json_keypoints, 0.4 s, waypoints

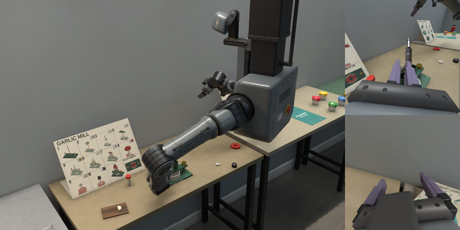R 514 -337 1140, 71 -40 -58, -3 -84 54, 94. L 419 181 949, 38 -92 -11, -91 -35 -23, 15. Base. Camera -520 1369 1919, 54 -72 -43, -81 -58 -4
{"right": {"points": [429.3, -289.1, 1210.0, 515.9, -289.3, 1109.3, 512.2, -385.2, 1170.9]}, "left": {"points": [373.1, 291.4, 961.7, 402.7, 175.0, 944.9, 434.7, 187.3, 953.0]}, "base": [0.0, 0.0, 0.000]}

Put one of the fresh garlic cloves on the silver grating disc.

{"right": {"points": [429.2, -289.2, 1210.0, 515.8, -289.5, 1109.3, 512.1, -385.3, 1170.9]}, "left": {"points": [371.4, 291.6, 947.6, 402.2, 175.6, 931.1, 431.9, 187.0, 938.6]}, "base": [0.0, -0.1, 0.000]}
